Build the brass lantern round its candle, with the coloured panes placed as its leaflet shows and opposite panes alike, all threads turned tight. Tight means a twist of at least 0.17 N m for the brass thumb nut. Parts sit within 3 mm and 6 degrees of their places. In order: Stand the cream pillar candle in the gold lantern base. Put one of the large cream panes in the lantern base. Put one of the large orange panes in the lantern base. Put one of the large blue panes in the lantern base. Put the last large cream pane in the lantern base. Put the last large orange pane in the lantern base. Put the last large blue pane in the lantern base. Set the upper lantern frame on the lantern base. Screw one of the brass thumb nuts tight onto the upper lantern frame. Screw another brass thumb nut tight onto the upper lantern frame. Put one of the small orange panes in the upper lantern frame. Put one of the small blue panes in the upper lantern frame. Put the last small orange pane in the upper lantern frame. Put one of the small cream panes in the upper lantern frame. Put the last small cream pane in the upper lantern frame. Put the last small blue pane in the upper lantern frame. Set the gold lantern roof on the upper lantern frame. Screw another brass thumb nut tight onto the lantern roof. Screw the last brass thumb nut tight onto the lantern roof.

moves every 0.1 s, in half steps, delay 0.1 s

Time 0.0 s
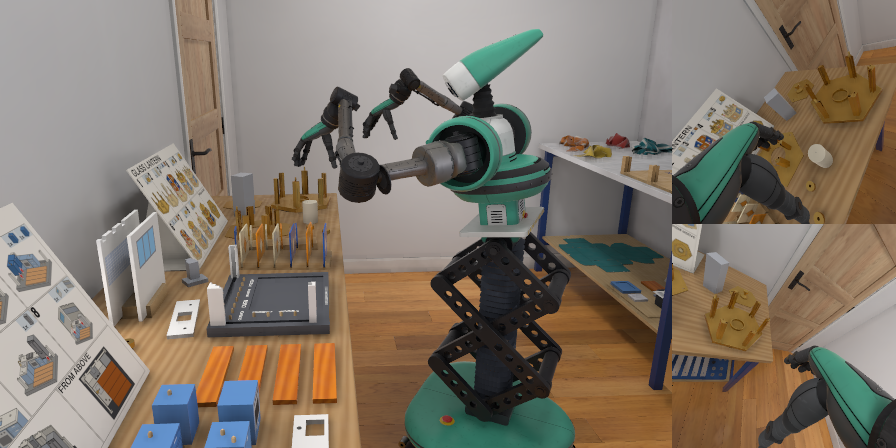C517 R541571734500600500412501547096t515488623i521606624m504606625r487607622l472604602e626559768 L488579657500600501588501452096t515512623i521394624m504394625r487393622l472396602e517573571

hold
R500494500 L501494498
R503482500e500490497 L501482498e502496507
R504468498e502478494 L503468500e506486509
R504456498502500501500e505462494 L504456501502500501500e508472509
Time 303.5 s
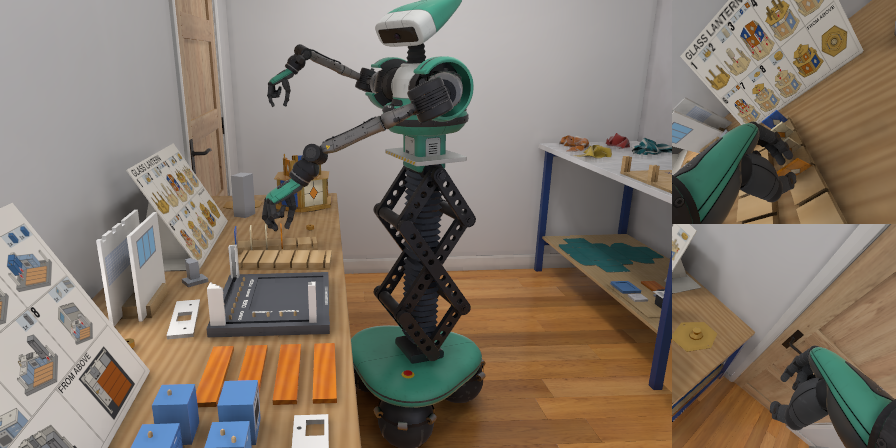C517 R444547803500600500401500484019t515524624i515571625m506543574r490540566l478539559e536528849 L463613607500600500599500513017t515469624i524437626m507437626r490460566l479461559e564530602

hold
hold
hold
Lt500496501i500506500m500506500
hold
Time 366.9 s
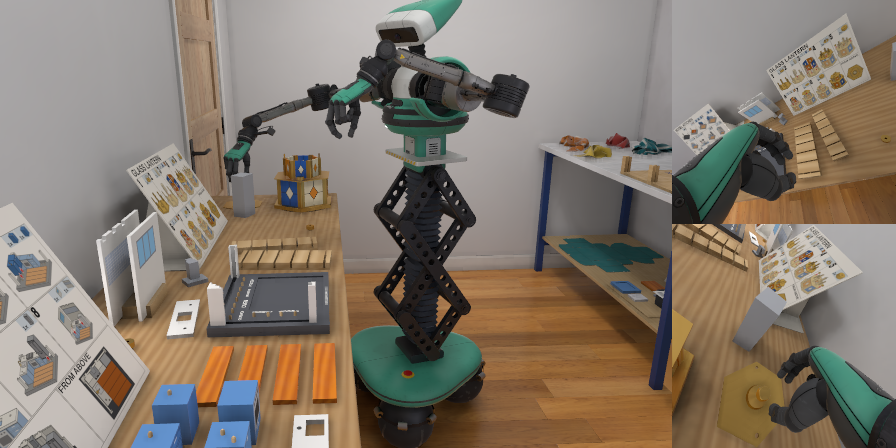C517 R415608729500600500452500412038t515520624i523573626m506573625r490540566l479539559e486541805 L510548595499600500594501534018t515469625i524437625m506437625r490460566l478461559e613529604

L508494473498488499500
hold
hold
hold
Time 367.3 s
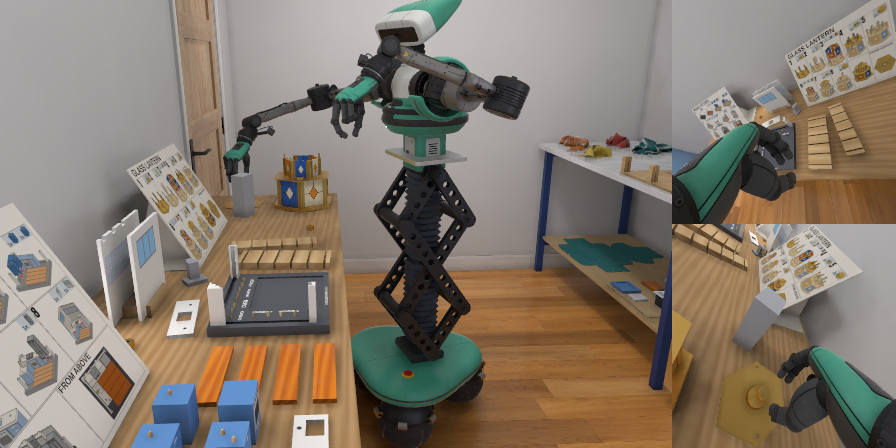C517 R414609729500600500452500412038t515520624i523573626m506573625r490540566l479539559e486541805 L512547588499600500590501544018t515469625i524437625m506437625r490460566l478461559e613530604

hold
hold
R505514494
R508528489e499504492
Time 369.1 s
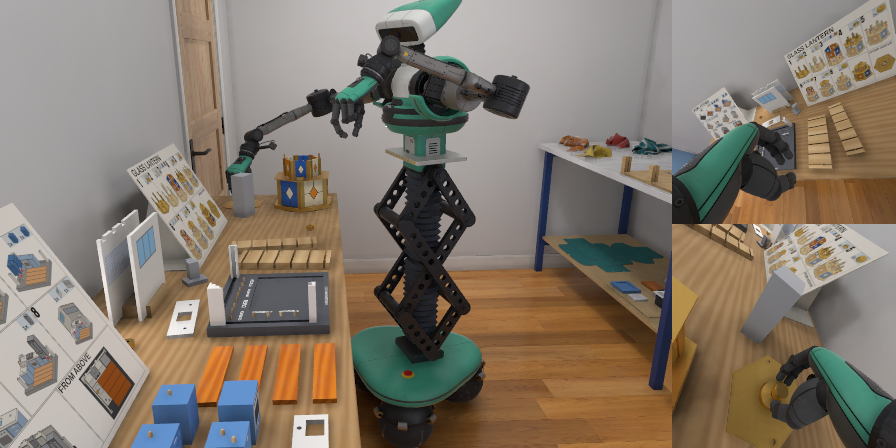C517 R416621727500600500452500412026t515525624i523566626m506567625r490540566l479539559e486546801 L512547588500600500590500544018t515469625i524437625m506437625r490460566l478461559e613530604

Rt500504500i500494500m500495500
Rt500501500i500498500m500499500
Rt501512497i499494498m500495498r500500498l500500499
Rt502523492i498489496m499490495r500500497l500500497
Rt503531488i498485494m499486493
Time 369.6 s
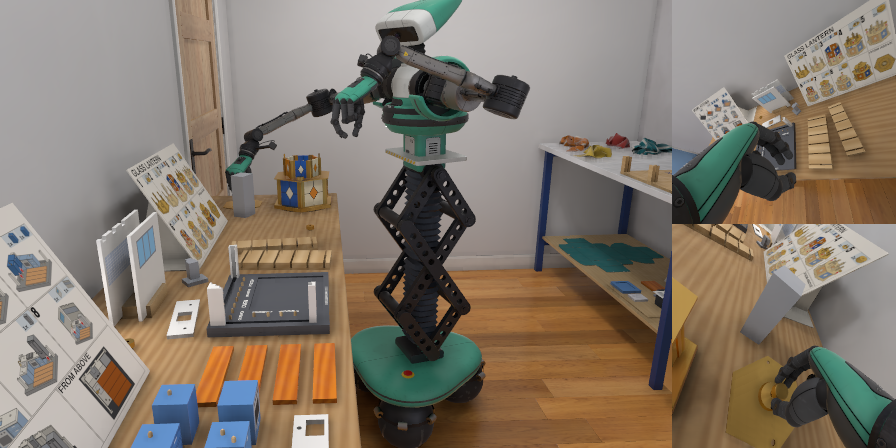C517 R416621727500600500452500412019t515529624i524562626m506563626r490540565l479539559e486546801 L512547588500600500590500544018t515469625i524437625m506437625r490460566l478461559e613530604

Rt503529488m499486493r500500497
Rt504529488i497484493m500485493r500500497l501500498
Ri497484494l501501498
Rr500500497l501501498
Rl500500498
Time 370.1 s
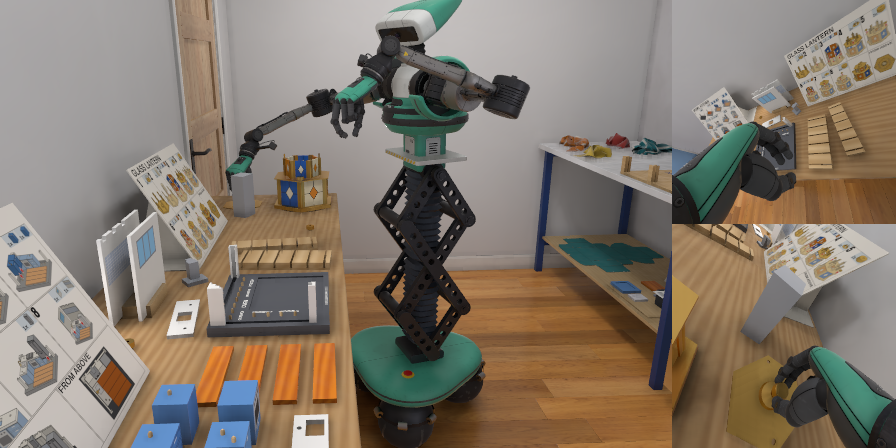C517 R416621727500600500452500412016t515530624i525561625m507563625r490540561l479540555e486546801 L512547588500600500590500544018t515469625i524437625m506437625r490460566l478461559e613530604

Rr500501497l500500498
hold
Rr500501498l500501498
hold
Rt503529488r499501498
Rr500497501
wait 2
Rr500499501
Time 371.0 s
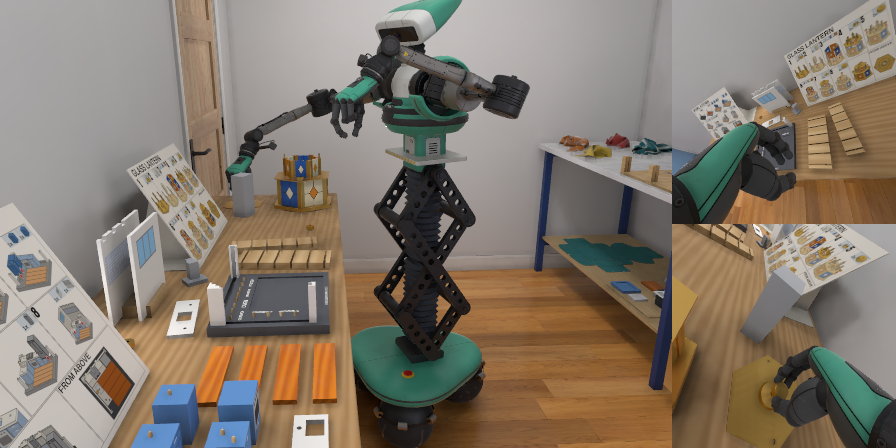C517 R416621727500600500452500412016t515530624i525561625m507563625r490539558l479541552e486546801 L512547588500600500590500544018t515469625i524437625m506437625r490460566l478461559e613530604

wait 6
R501480498
R501458498
R497430500
R502408501e497460518
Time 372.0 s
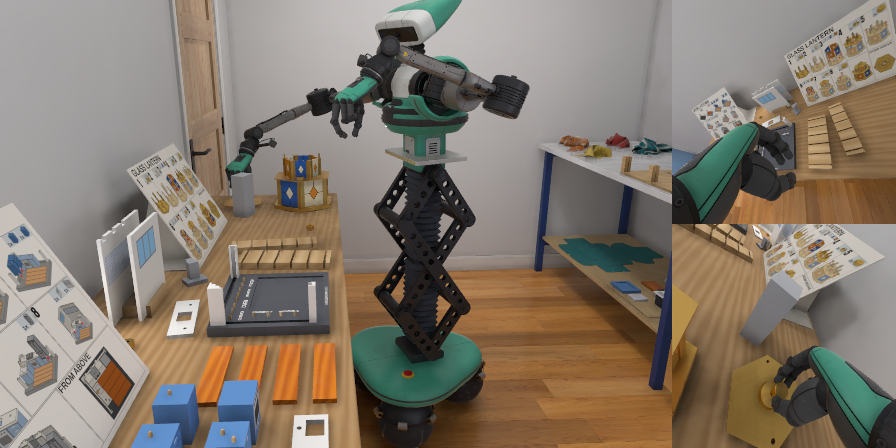C517 R416618727500600500452500412016t515531624i525561625m507563625r490538559l479541552e486545802 L512547588500600500590500544018t515469625i524437625m506437625r490460566l478461559e613530604

R500388500e497450518
R502376501e498450516
R503372500e499452512
R504372498500496500500e500452507
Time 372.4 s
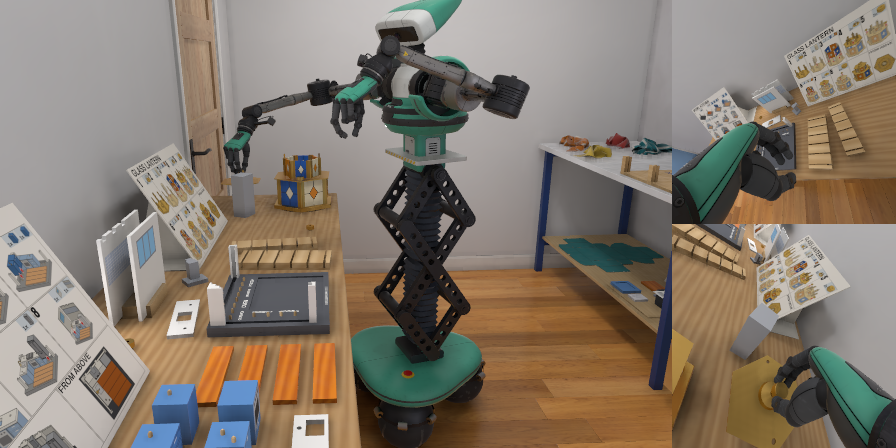C517 R415596727500600500452500412016t515530624i525561625m507563625r490538559l479541552e486535807 L512547588500600500590500544018t515469625i524437625m506437625r490460566l478461559e613530604

R521380496500484500500e499458504
R540390493500470500500e502468507
R558416489500454500500e502478504
R571444485501442498500
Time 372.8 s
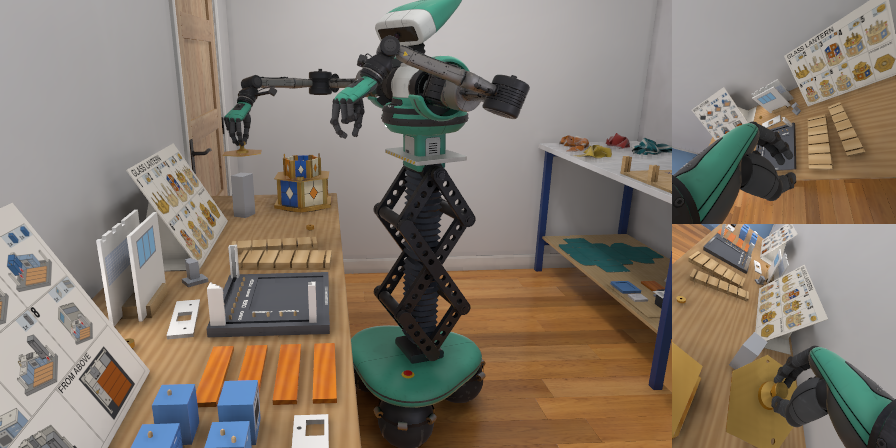C517 R420571726500600500462500407016t515530624i525561625m507563625r490538559l479541552e486527809 L512547588500600500590500544018t515469625i524437625m506437625r490460566l478461559e613529604

R578466483501438498500
R578480483500438500500
R578490483500438500500
R578496483500436497500
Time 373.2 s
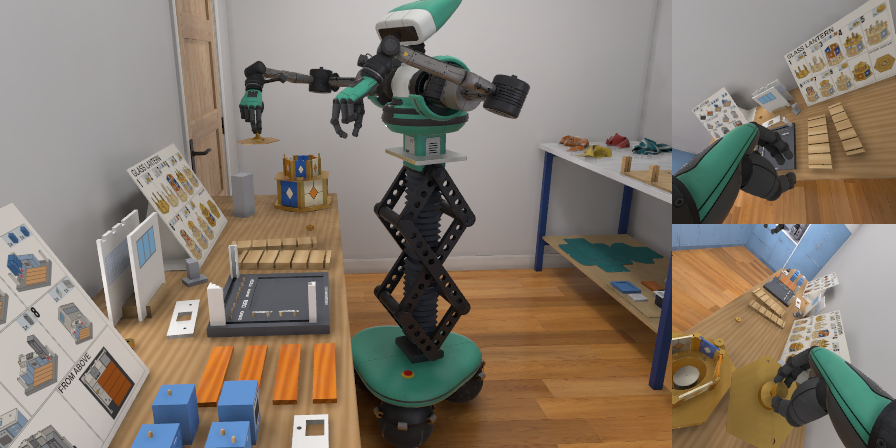C517 R435562723499600500505500400016t515530624i525561625m507563625r490538559l479541552e486526809 L512547588500600500590500544018t515469625i524437625m506437625r490460566l478461559e613529604

R578498483500436497500e492502481
R578500483501438498500e490498477
R578500483501438498500e489502474
R579502481501438498500e490508473
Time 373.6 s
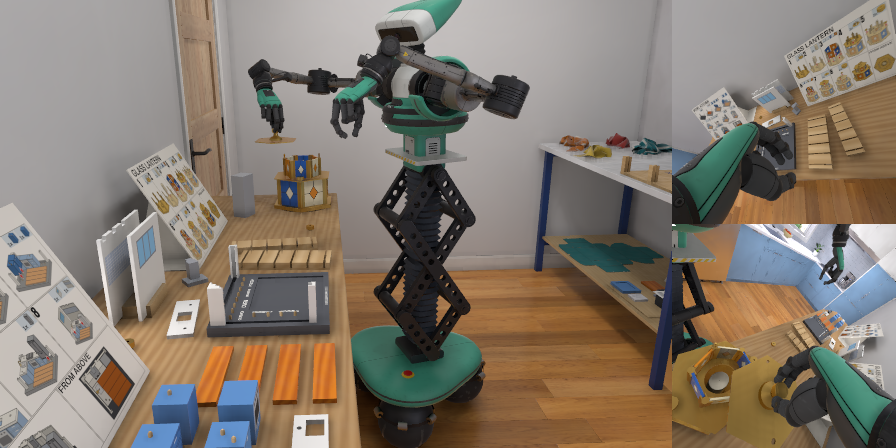C517 R452562720499600500549501413016t515530624i525561625m507563625r490538559l479541552e485527806 L512547589500600500590500544018t515469625i524437625m506437625r490460566l478461559e613530604

R575512483501440498500e492510474
R565522486500448500500e492510477
R544536491500464497500e495514484
R524538495500482497500
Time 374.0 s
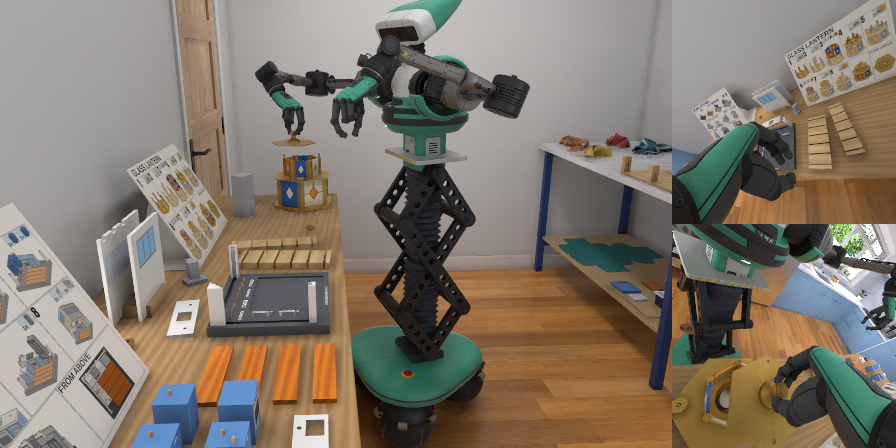C517 R467564716499600500581501442016t515531624i525561625m507563625r490538559l479541552e483528800 L512547588500600500590500544018t515469625i524437625m506437625r490460566l478461559e613529604

R508524499
R503508500500498500500
R500496500
hold
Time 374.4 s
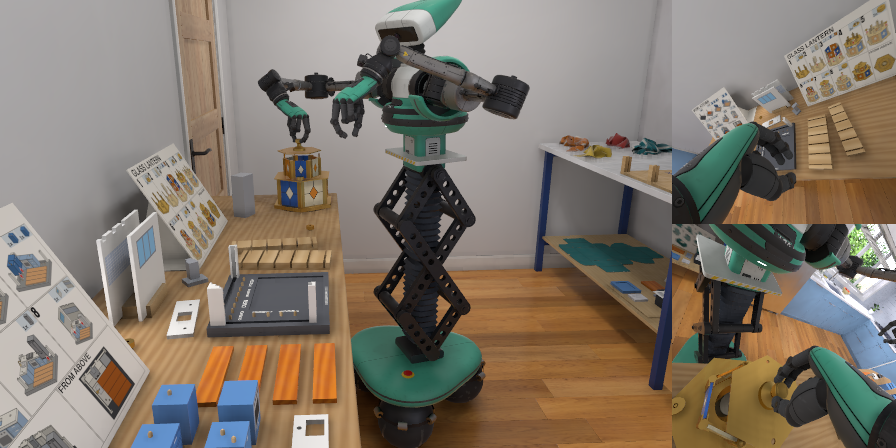C517 R470570716500600500586500449016t515530624i525561625m507563625r490538559l479541552e482531799 L512547588500600500590500544018t515469625i524437625m506437625r490460566l478461559e613530604

hold
hold
hold
R502500514
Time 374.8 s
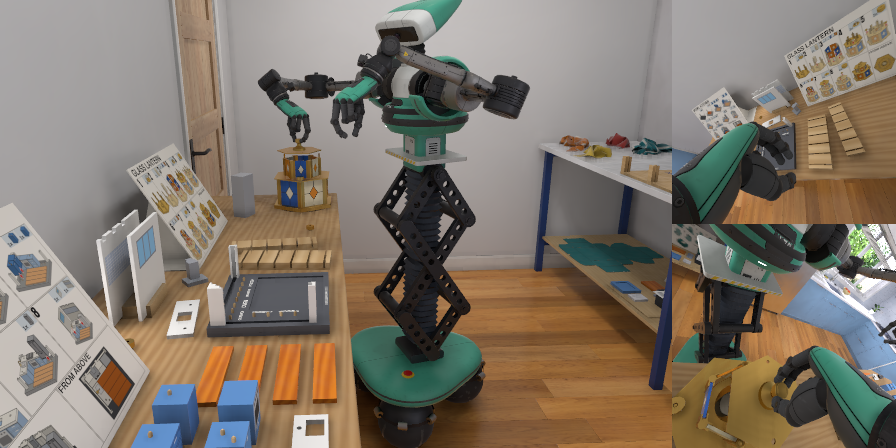C517 R470570715500600500586500449016t515530624i525561625m507563625r490538559l479541552e482531799 L512547588500600500590500544018t515469625i524437625m506437625r490460566l478461559e613530604

R504502525500502500500
R505502534
R505504536
R504508531
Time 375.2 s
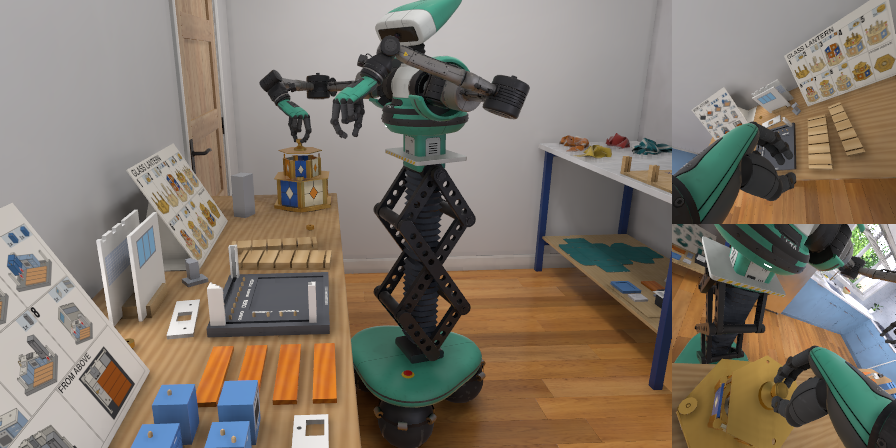C517 R471571721500600500586500448016t515530624i525561625m507563625r490538559l479541552e484531803 L512547588500600500590500544018t515469625i524437625m506437625r490460566l478461559e613530604

R503510520
R501504508501502498500
hold
R502498501
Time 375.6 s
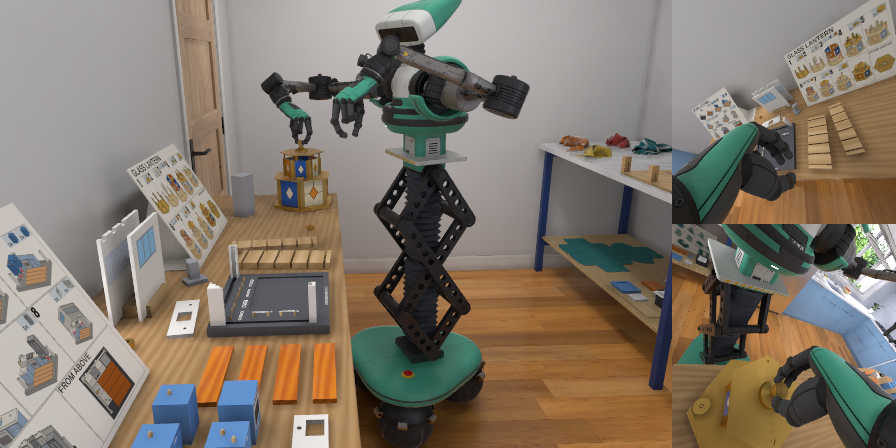C517 R471573725501600500585500447016t515530624i525561625m507563625r490538559l479541552e486532808 L512547589500600500590500544018t515469625i524437625m506437625r490460566l478461559e613530604

R502498501
hold
hold
R500498500
R500502500
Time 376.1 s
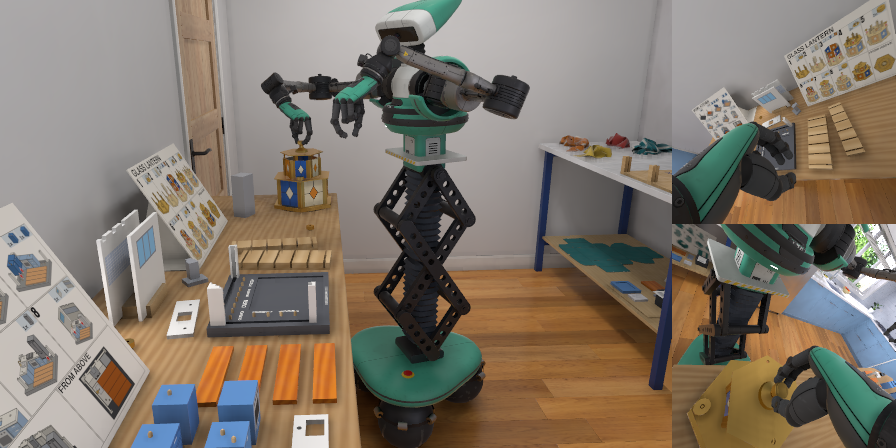C517 R471573725501600500585500447016t515530624i525561625m507563625r490538559l479541552e486532808 L512547589500600500590500544018t515469625i524437625m506437625r490460566l478461559e613530604

R500504500
R502506501
R502506501
R502506501
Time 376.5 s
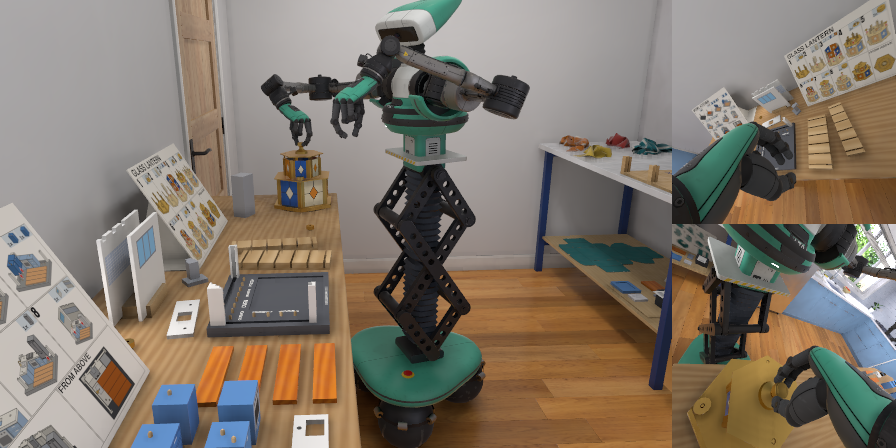C517 R471575725501600500585500447016t515530624i525561625m507563625r490538559l479541552e486533808 L512547588500600500590500544018t515469625i524437625m506437625r490460566l478461559e613530604

R501504498
R501504498
R500506500
R500506500
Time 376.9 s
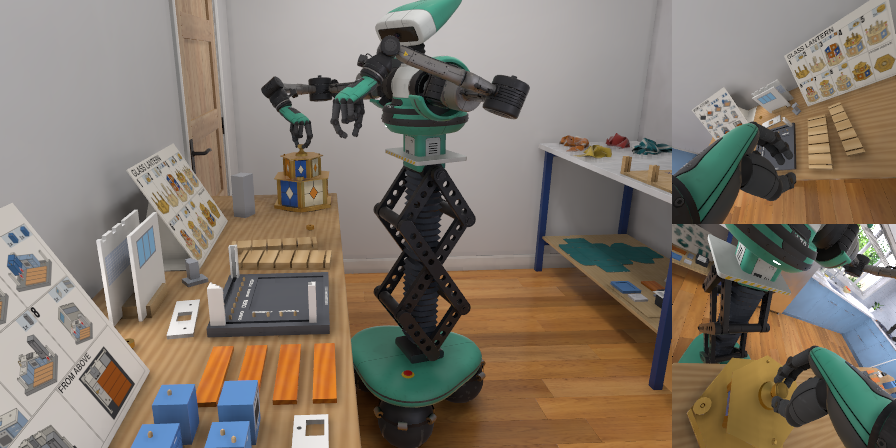C517 R471577725501600501585500447016t515530624i525561625m507563625r490538559l479541552e486534808 L512547588500600500590500544018t515469625i524437625m506437625r490460566l478461559e613530604

R500506500
R500506500
R502504501
R502496501
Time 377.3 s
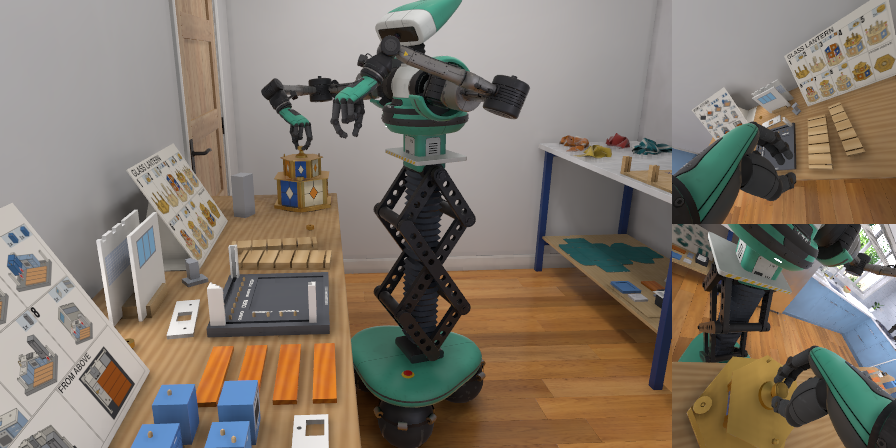C517 R471578725501600500585500447016t515530624i525561625m507563625r490538559l479541552e486534808 L512547589500600500590500544018t515469625i524437625m506437625r490460566l478461559e613530604

R500496500
hold
hold
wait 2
R502500501t501515495i498492497m499492497
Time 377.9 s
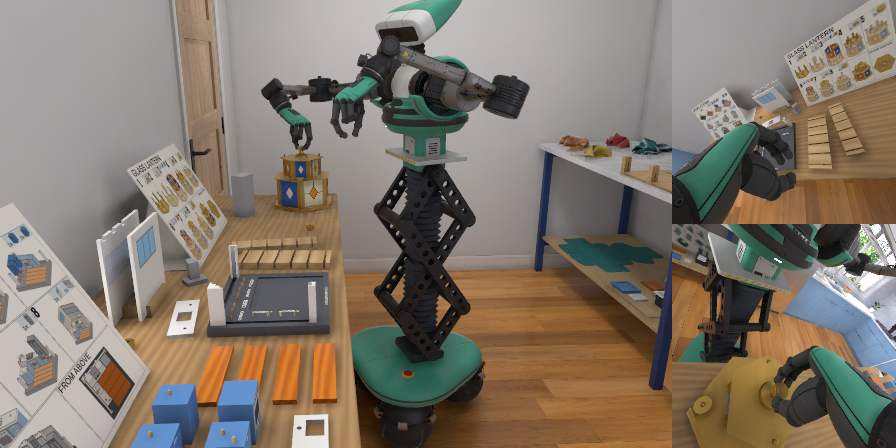C517 R471578725501600500585500447017t515530624i525561625m507563625r490538559l479541552e486534808 L512547588500600500590500544018t515469625i524437625m506437625r490460566l478461559e613530604

Rt499500500i500499500m500499500
Rt500499500i500501500m500501500
Rt500499500i500502500m500502500
Rt500499500i500502500m500502500
R500500500t500498500i500503500m500503500
Rt500492500i499509500m500509500r500501503l500499502
Ri499510500r500500503l500498505
Rt500495500i499507500m500505500r500500503
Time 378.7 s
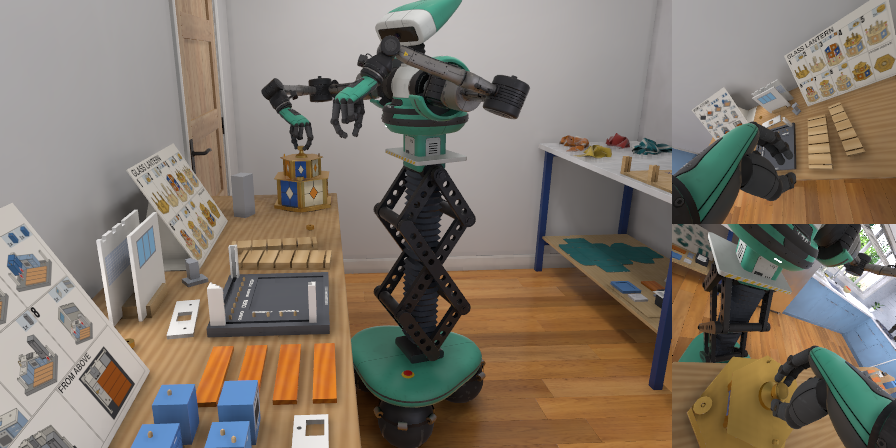C517 R471578725501600500585500447027t515525624i525566626m507568625r490538559l479541552e486534808 L512547588500600500590500544018t515469625i524437625m506437625r490460566l478461559e613530604

Ri499503500r500501504
Rl500500502
hold
Rl500500502
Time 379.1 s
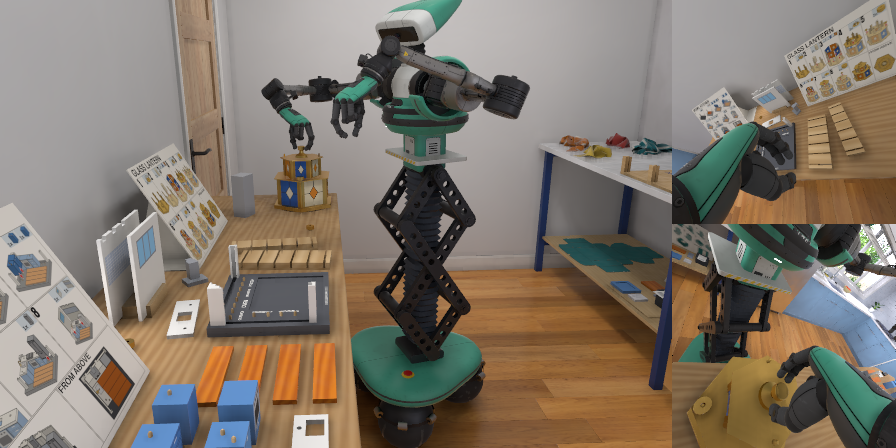C517 R471578725501600500585500447038t515520624i524573626m507573625r491539564l478539557e486534808 L512547588500600500590500544018t515469625i524437625m506437625r490460566l478461559e613530604

Rm499500500r500501501
Rl501500502
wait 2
R500482500 L494512515500506500500t500505500i500495500m500495500
R500464500 L483528532500514500500t500509500i500491500m500491500
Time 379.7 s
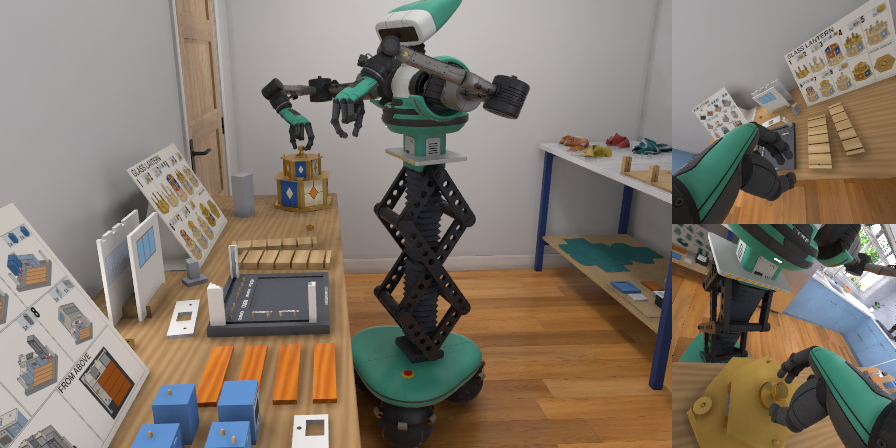C517 R471578725501600501585500447038t515520624i524573626m506573625r491540566l479539560e486534808 L512547589500600499590501544018t515469625i524437625m506437625r490460566l478461559e613530604

R502452501 L473548552500524500500
R499446504500502500500 L467562568500532500500
R490438513500514500500 L460572580502538501500
R481436526500528500500 L457576585502542501500
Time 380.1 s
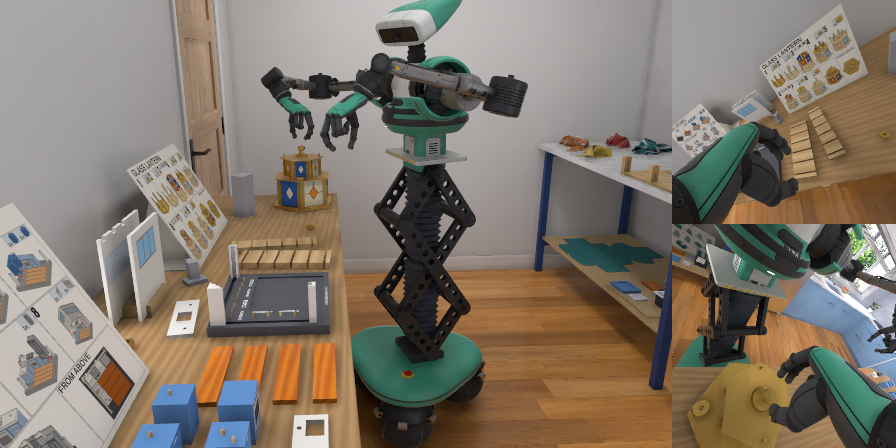C517 R471567725500600500584500446038t515520624i524573626m506573625r491540566l479539560e486532808 L506558601500600499597500525035t514478625i524428625m506428625r490460566l478461559e612529603

R470450543498542499500e526478549 L453580587502542501500
R463470557498554499500e538482566 L451580586502540501500
R461482563500558500500 L451578586500540503500
R462488564500560500500 L453580587499542502500
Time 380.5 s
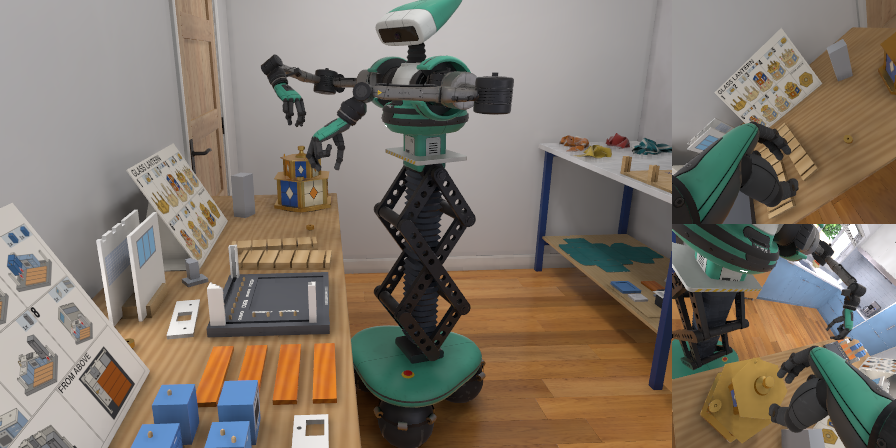C517 R464558735501600500561499421038t515520624i524573626m506573625r491540566l479539560e491527817 L495576619500600500600500494035t514478625i524428625m506428625r490460566l478461559e604528601

R467488565500560500500 L458580586500542500500
R470490567500560500500 L463584587502540501500e420502493
R471488568500560500500 L465588584500538503500e420506497
R475488571500560500500 L465588576500536503500e415514504
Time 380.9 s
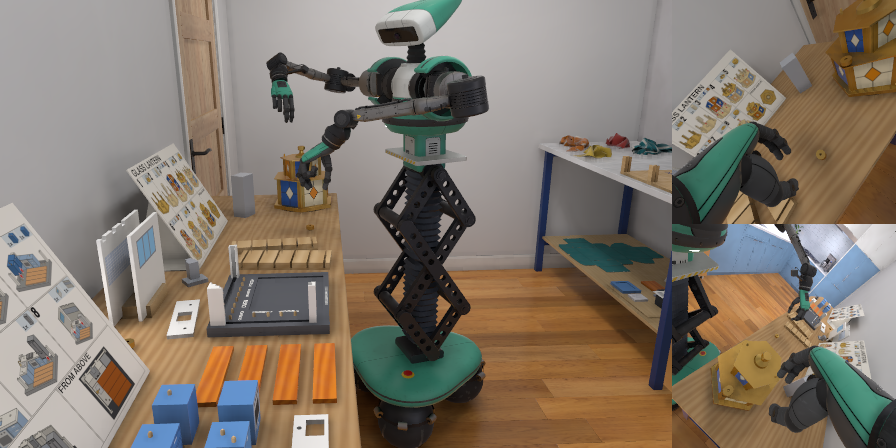C517 R457555749501600500520500402038t515520624i524573626m506573625r491540566l479539560e502526831 L486594638500600500593500464035t514478625i524428625m506428625r490460566l478461559e588528599

R479490572500558500500 L475592556502526501500e427520508
R479488572500558500500 L484588535502516501500
R483488570502560501500 L491572516
R487488570502560501500 L498550503499502502500
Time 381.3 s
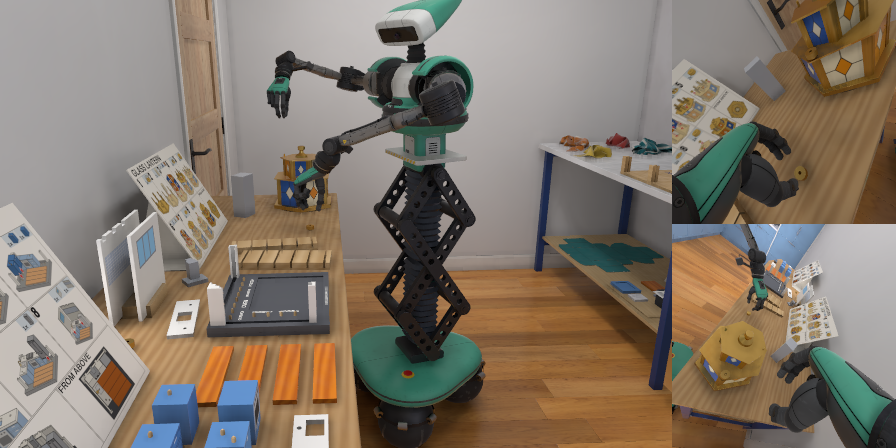C517 R452553765501600499475500403038t515520624i524573626m506573625r491540566l479539560e515526841 L481613650501600500586500449035t514478625i524428625m506428625r490460566l478461559e572532600

R490486570500560500500 L501524498
R491488568500560500500
R493488567500558500500 L500500500
R493488567500558500500
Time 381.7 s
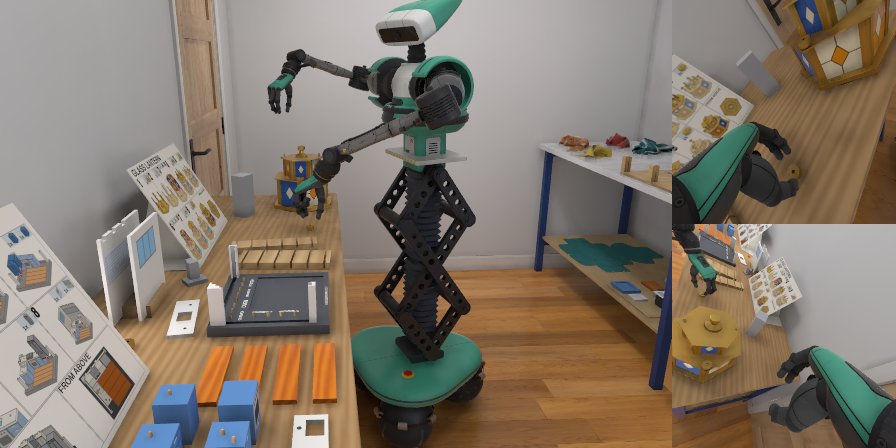C517 R450550780500600500435500424038t515520624i524573626m506573625r491540566l479539560e528525846 L481618650500600500586500449035t514478625i524428625m506428625r490460566l478461559e569534601

R488488566500560500500
R482490564500560500500e522506507
R480490560501556498500
R481490556501550498500
